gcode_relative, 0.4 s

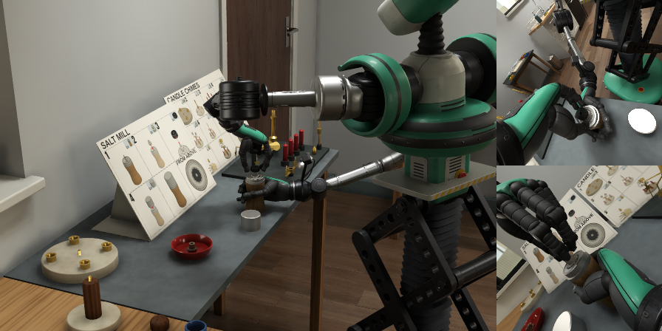R 427 285 66, 2 99 -10, 100 -1 5, 0, tips 16 35 121, 21 58 123, 5 40 115, -12 51 120, -27 93 108. L 424 246 141, 0 1 -100, 31 95 1, 32, tips 15 -23 125, 24 -70 125, 6 -70 125, -10 -42 60, -22 -40 55. Base. Camera -1098 1409 899, 75 -56 -37, -60 -80 0

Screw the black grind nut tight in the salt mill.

T2 G91 G1 X-0.7 Y0.8 Z0.0 A0.5 B-0.3 C42.2 S32.4
T2 M100 (ring) 0.1 2.4 4.0
T2 M100 (little) -0.4 -0.3 2.7
